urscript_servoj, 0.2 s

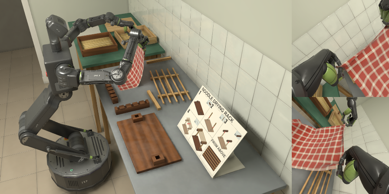R joints 87 22 -49 78 78 -79 -34, 599 -53 282, 41 0 -91, 22 97 10, 0, tips 17 35 106, 20 49 107, 7 45 63, -10 43 56, -22 42 51. L joints 100 57 -78 100 70 -54 36, 598 218 287, 37 -18 -91, -88 23 -41, 0, tips 17 -37 106, 19 -51 108, 6 -45 63, -10 -43 56, -22 -42 51. Torso joints 329. Base. Camera 61 -1750 1166, 24 77 -59, 95 -32 -3
servoj([1.5144, 0.3872, -0.8619, 1.3545, 1.3573, -1.3869, -0.5910]) # right
rq_move(255) # right
set_thumb([0.017, 0.035, 0.106]) # right
set_index([0.020, 0.049, 0.107]) # right
set_middle([0.007, 0.045, 0.063]) # right
set_ring([-0.010, 0.043, 0.056]) # right
set_little([-0.022, 0.042, 0.051]) # right
servoj([1.7400, 0.9881, -1.3541, 1.7422, 1.2296, -0.9475, 0.6252]) # left
rq_move(255) # left
set_thumb([0.017, -0.037, 0.106]) # left
set_index([0.019, -0.051, 0.108]) # left
set_middle([0.006, -0.045, 0.063]) # left
set_ring([-0.010, -0.043, 0.056]) # left
set_little([-0.022, -0.042, 0.051]) # left
set_torso([0.329])
set_base([0.000, 0.000, 0.0000])

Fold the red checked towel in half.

servoj([1.4705, 0.3488, -0.8760, 1.2292, 1.3414, -1.3197, -0.6976]) # right
set_thumb([0.019, 0.043, 0.102]) # right
set_index([0.022, 0.041, 0.102]) # right
servoj([1.6643, 0.9303, -1.3635, 1.6229, 1.2338, -0.8693, 0.5153]) # left
set_thumb([0.018, -0.046, 0.102]) # left
set_index([0.021, -0.043, 0.103]) # left
set_middle([0.006, -0.044, 0.063]) # left
set_little([-0.021, -0.041, 0.051]) # left
